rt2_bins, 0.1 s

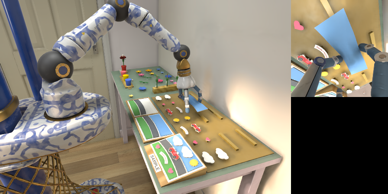R 606 18 48, 13 -16 -98, 48 -85 21, 98, tips 0 1 141, 51 29 147, -97 56 127. Base. Camera 191 -660 470, 25 86 -44, 96 -29 -3

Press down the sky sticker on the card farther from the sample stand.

0 113 139 128 128 128 127 79 128 128 128 128 128 128 128 128 128 128 128 128
